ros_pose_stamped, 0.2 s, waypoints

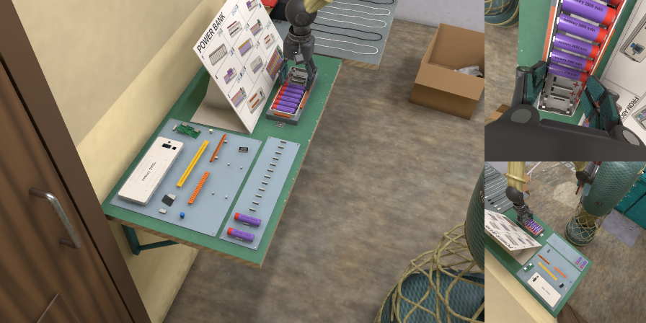R 614 -478 45, 0 0 -100, 96 -28 0, 72. Camera 650 665 926, 8 -67 -74, -100 -9 -3
pose: {position: {x: 0.6138, y: -0.4778, z: 0.0450}, orientation: {x: 0.801, y: 0.599, z: -0.001, w: 0.001}}
gripper: {position: 0.0719}

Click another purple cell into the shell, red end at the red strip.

pose: {position: {x: 0.6143, y: -0.4773, z: 0.0486}, orientation: {x: 0.796, y: 0.605, z: 0.000, w: -0.001}}
